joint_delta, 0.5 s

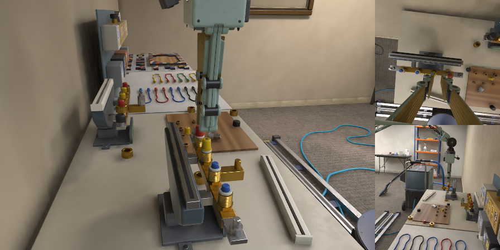R joints -11 58 65 0 57 13, 1004 192 195, 0 0 -100, -3 -100 0, 24. Torso joints 191. Base. Camera 1117 659 379, -15 -91 -39, -99 16 1

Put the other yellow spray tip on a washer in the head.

R567487547502467550500 B500500500
